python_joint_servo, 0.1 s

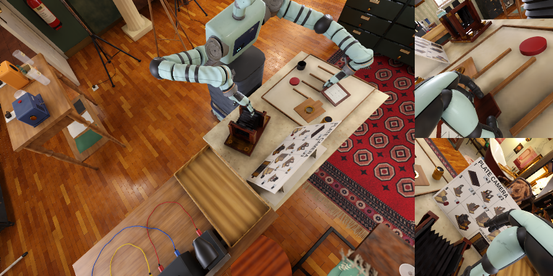R joints 63 119 -34 126 -96 64 -167, 459 -341 291, 0 0 -100, 98 17 0, 81, tips 13 -10 103, 18 89 104, 3 90 105. L joints 74 44 -50 50 144 -109 -40, 588 211 39, -24 2 -97, 8 100 0, 22, tips 14 -15 91, 15 -62 92, 5 -38 53. Torso joints 145. Base. Camera 807 -663 1037, -43 13 -89, 64 74 -20
right.servo_j([1.097, 2.082, -0.589, 2.200, -1.672, 1.123, -2.923])
right.gripper.move(0.081)
right.move_thumb(0.013, -0.010, 0.103)
right.move_index(0.018, 0.089, 0.104)
right.move_middle(0.003, 0.090, 0.105)
left.servo_j([1.299, 0.763, -0.877, 0.865, 2.509, -1.898, -0.693])
left.gripper.move(0.022)
left.move_thumb(0.014, -0.015, 0.091)
left.move_index(0.015, -0.062, 0.092)
left.move_middle(0.005, -0.038, 0.053)
torso.move(0.145)
base.move(0.000, 0.000, 0.000)

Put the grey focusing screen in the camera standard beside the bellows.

right.servo_j([1.097, 2.082, -0.589, 2.200, -1.671, 1.122, -2.923])
left.servo_j([1.263, 0.806, -0.871, 0.962, 2.492, -1.832, -0.630])
left.gripper.move(0.007)
left.move_thumb(0.015, -0.031, 0.086)
left.move_index(0.017, -0.046, 0.085)
left.move_middle(0.005, -0.037, 0.054)
